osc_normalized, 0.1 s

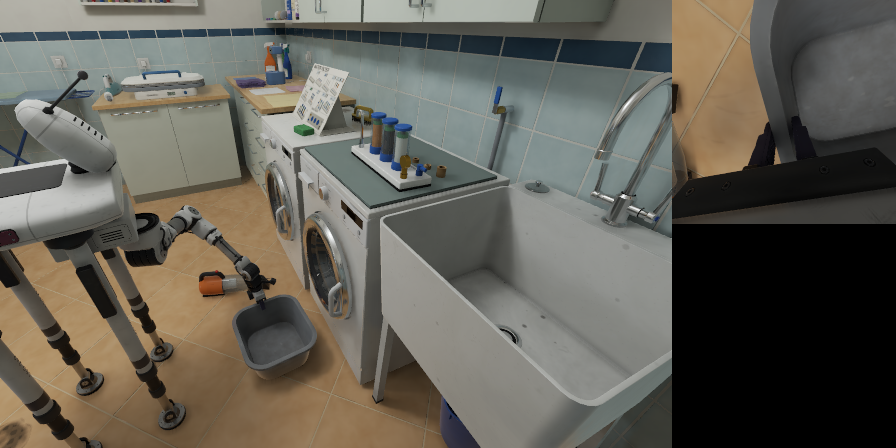R 598 84 134, 10 -1 -100, -3 -100 1, 23. Base. Camera 346 -1067 1307, 43 73 -53, 86 -51 -1

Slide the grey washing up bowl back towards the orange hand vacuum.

[0.009, 0.077, -0.002, 0.000, 0.000, 0.000, 0.99, 0.000, 0.000, 0.000]
